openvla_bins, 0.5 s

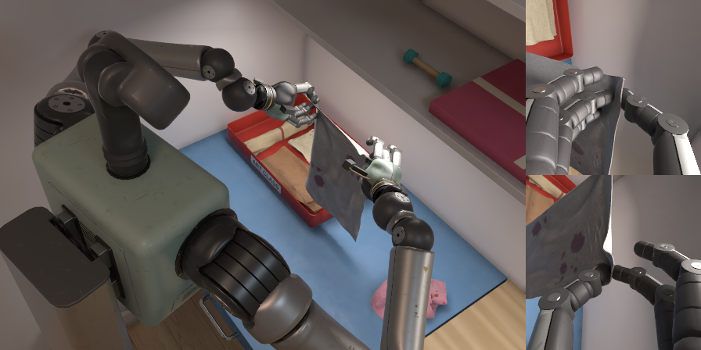R 246 -36 1361, -1 -46 89, 45 -79 -41, 0, tips 0 -12 146, 23 30 147, 0 5 143, -23 30 147. L 119 -176 1489, 73 1 68, 43 -79 -45, 0, tips 0 11 145, 23 -19 146, 0 -6 144, -23 -19 147. Base. Camera 1349, 1 -69 -73

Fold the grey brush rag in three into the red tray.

132 110 146 137 140 120 0 128 128 128 128 128 128 128 127 127 128 128 128 132 109 147 133 130 124 0 128 128 128 128 128 128 128 128 128 128 128 128 128 128 128
